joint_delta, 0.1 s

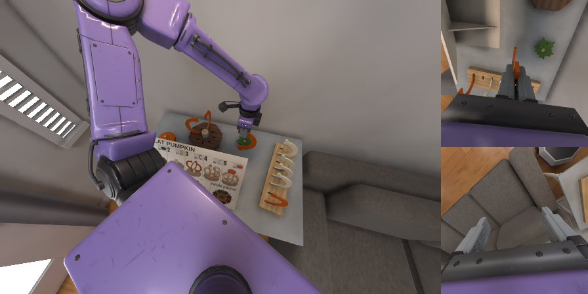R joints 156 -9 -79 101 57 -101 -50, 262 -559 520, 0 0 -100, 0 100 0, 94. L joints 148 29 25 121 -35 -57 -7, 429 193 272, 0 -1 -100, 94 35 0, 9. Torso joints 823. Base. Head 40 60. Camera 101 43 762, 38 32 -87, 64 -77 0

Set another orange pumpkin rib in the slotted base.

R500499500501499502498500 L485573426454454487433491 B500500500
